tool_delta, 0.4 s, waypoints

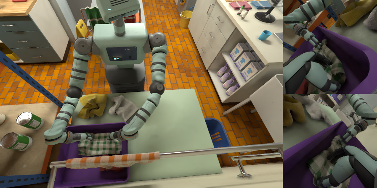R -341 857 164, 3 100 0, 100 -3 8, 51, tips 13 5 104, 18 69 105, 3 69 105. L -153 858 174, -3 100 0, 100 3 8, 45, tips 13 -10 104, 18 -68 105, 3 -68 105. Base. Camera 1716, 1 86 50, 100 -1 0

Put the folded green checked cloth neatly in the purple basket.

R500496500500500500509t500495500i500505500m500505500 L500503499500500500508t500505500i500495500m500496500 B500500500
